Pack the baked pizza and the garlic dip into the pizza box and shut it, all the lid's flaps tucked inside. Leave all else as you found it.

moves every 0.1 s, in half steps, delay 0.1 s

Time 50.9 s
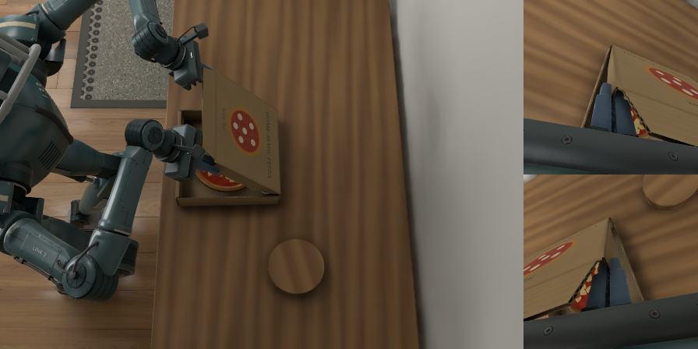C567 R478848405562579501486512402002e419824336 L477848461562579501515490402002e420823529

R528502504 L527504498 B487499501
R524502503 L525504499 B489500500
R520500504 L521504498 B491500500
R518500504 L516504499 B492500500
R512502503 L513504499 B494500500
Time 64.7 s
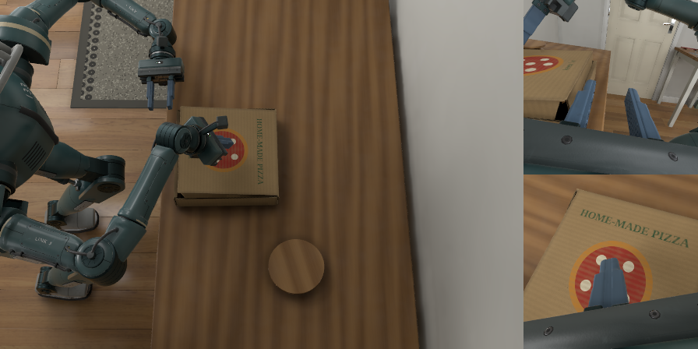C567 R481872431551580533555500416000e421836348 L439875459502504400400509498038e378879558

R432506485 L496490528500500500503
R455510492500496502500 L497492522
R474510498e492496488 L497494512
R487506501 L499498506
L500500502
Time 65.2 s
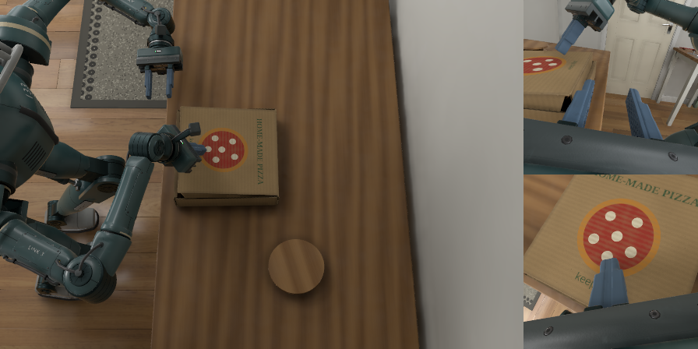C567 R467874429548581535559500419000e416836338 L438873465502504400400509498041e374875561

hold
hold
R500504500
R500510500
R498516500
R498522500
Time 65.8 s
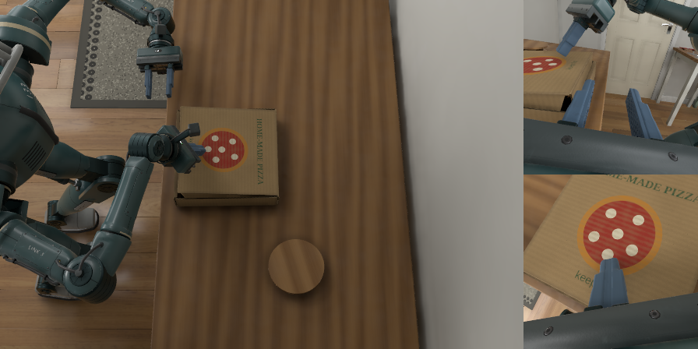C567 R467875429547581535559500419000e416836338 L438873465502504400400509498041e374875561

R498526500
R498528500500502500500
R496528499
R496526499
R498518500
